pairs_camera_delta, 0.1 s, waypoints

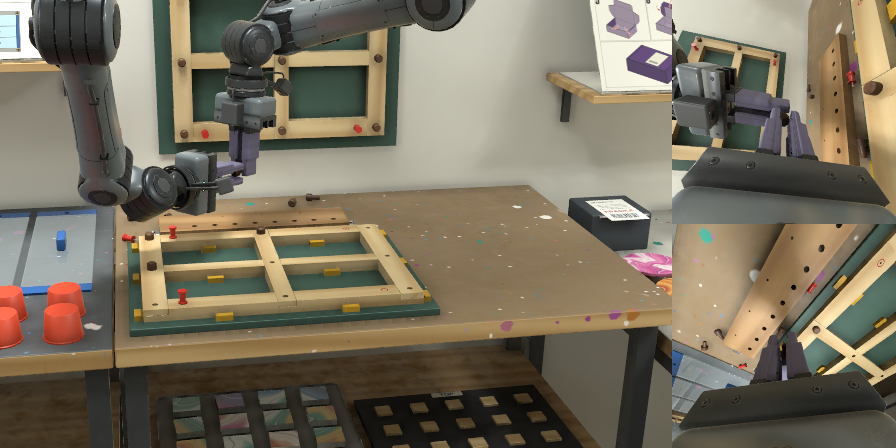R -157 -97 1717, -6 96 26, 85 19 -50, 13. L -173 -85 1692, 53 -19 83, -6 96 26, 13. Base. Camera 608, 2 -94 -33

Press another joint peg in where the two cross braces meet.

R: position x=+0 y=+1 z=+0 rotation rx=-0.4 ry=+0.8 rz=+0.1 grip=+7 | L: position x=-1 y=+0 z=+0 rotation rx=+0.0 ry=-0.1 rz=-0.1 grip=-13 | base forward=+0 left=+0 turn_left=+0.0
